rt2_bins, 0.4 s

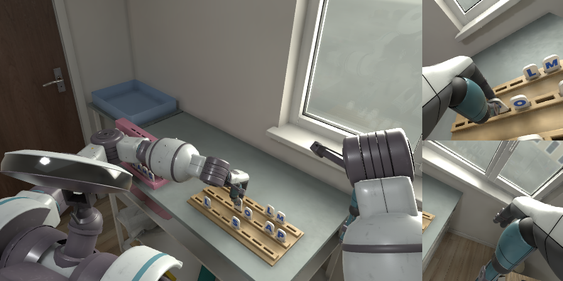R 380 -579 1247, 1 0 -100, 87 -50 1, 119, tips 21 -14 152, 30 130 154, 6 130 155. L 692 -200 900, 10 -2 -100, -98 16 -10, 0, tips 22 -47 152, 25 -69 154, 9 -54 92. Camera -183 -473 1738, 77 34 -53, 41 -91 1

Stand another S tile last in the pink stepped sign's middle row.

0 128 128 128 128 128 128 0 128 128 128 128 128 128 128 128 128 133 160 180 128 128 128 255 129 124 126 129 132 126 128 128 124
